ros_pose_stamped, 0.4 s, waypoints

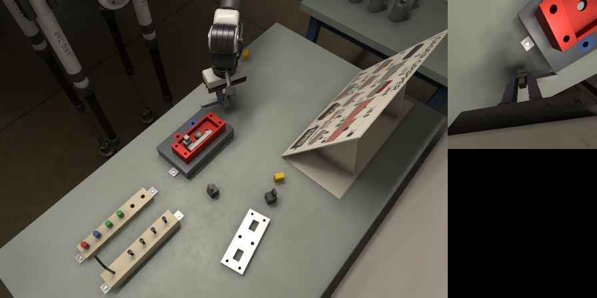R 594 63 52, 0 0 -100, -41 -91 0, 19. Base. Camera 1019 -389 823, -35 36 -87, 74 67 -2
pose: {position: {x: 0.5944, y: 0.0631, z: 0.0520}, orientation: {x: -0.977, y: 0.212, z: 0.002, w: 0.001}}
gripper: {position: 0.0194}
base: {forward: 0.0000, left: 0.0000, turn_left: 0.000}

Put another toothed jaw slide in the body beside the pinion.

pose: {position: {x: 0.6024, y: 0.0439, z: 0.1091}, orientation: {x: -0.985, y: 0.175, z: 0.001, w: 0.001}}
gripper: {position: 0.0000}
